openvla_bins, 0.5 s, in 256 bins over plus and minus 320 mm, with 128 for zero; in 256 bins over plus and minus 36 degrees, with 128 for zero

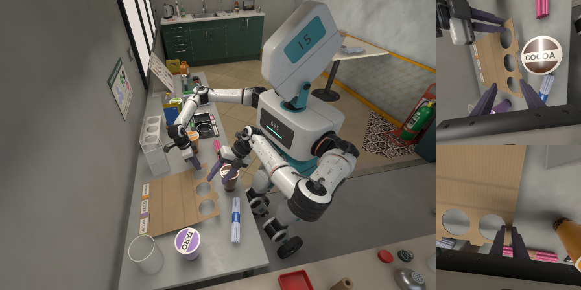R -105 111 1063, 31 66 68, -21 -65 73, 18. L -3 148 855, -49 71 50, 84 26 47, 64. Base. Camera 862, -5 -74 -68

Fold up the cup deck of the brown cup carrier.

123 116 115 133 146 108 30 128 128 128 128 128 128 127 128 128 128
